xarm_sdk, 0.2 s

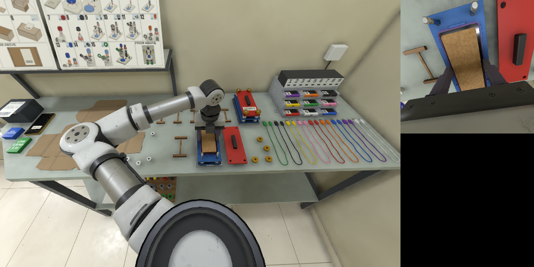R 647 -33 67, 0 0 -100, 3 -100 0, 65. Base. Head 0 50. Camera 247 0 569, 64 0 -77, 0 -100 0
arm.set_servo_cartesian([646.6, -33.2, 67.4, -179.9, 0.0, 1.9])
arm.set_gripper_position(503)
base.move(0.0, 0.0, 0.0)
head.move(0.1, 50.0)

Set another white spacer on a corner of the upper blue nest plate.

arm.set_servo_cartesian([646.6, -32.2, 82.4, -179.9, -0.1, 1.9])
arm.set_gripper_position(557)
head.move(0.3, 50.0)
